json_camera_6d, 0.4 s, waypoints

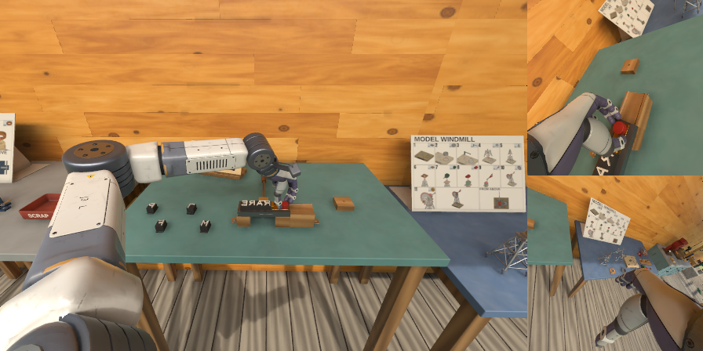R 475 69 190, 0 88 47, 67 -35 65, 96, tips 15 -12 123, 21 106 124, 4 106 125, -13 107 122, -28 104 102. L 65 82 700, -1 89 46, -67 34 -66, 30, tips 15 -24 124, 24 -69 125, 6 -69 126, -10 -41 65, -22 -40 58. Head 42 28. Camera 482, 0 -88 -47
{"right": {"position": [0.475, 0.069, 0.190], "rotation": [-0.739, -0.318, 0.595, 0.674, -0.346, 0.652], "gripper": 0.096, "thumb": [0.015, -0.012, 0.123], "index": [0.021, 0.106, 0.124], "middle": [0.004, 0.106, 0.125], "ring": [-0.013, 0.107, 0.122], "little": [-0.028, 0.104, 0.102]}, "left": {"position": [0.065, 0.082, 0.700], "rotation": [0.744, 0.312, -0.590, -0.668, 0.341, -0.662], "gripper": 0.030, "thumb": [0.015, -0.024, 0.124], "index": [0.024, -0.069, 0.125], "middle": [0.006, -0.069, 0.126], "ring": [-0.010, -0.041, 0.065], "little": [-0.022, -0.040, 0.058]}, "head": [0.739, 0.490]}

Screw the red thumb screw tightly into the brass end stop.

{"right": {"position": [0.476, 0.069, 0.190], "rotation": [-0.739, -0.318, 0.594, 0.674, -0.346, 0.652], "gripper": 0.096, "thumb": [0.015, -0.012, 0.123], "index": [0.021, 0.106, 0.124], "middle": [0.004, 0.106, 0.125], "ring": [-0.013, 0.107, 0.122], "little": [-0.028, 0.104, 0.102]}, "left": {"position": [0.065, 0.082, 0.701], "rotation": [0.995, -0.043, 0.087, 0.097, 0.464, -0.880], "gripper": 0.030, "thumb": [0.015, -0.024, 0.124], "index": [0.024, -0.070, 0.125], "middle": [0.006, -0.069, 0.126], "ring": [-0.010, -0.041, 0.066], "little": [-0.022, -0.040, 0.059]}, "head": [0.739, 0.490]}
